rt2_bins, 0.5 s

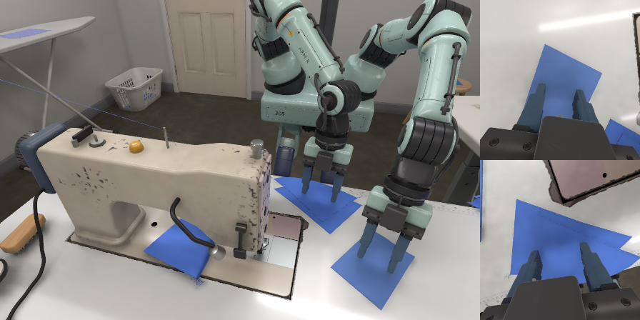R 431 48 34, 14 -2 -99, -18 -98 0, 57. L 587 161 34, 32 -12 -94, -35 -94 0, 42. Camera 971 21 492, -78 -24 -58, -28 96 -2

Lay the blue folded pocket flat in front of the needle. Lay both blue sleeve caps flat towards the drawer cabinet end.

0 128 128 119 128 128 128 99 128 128 119 128 128 128 142
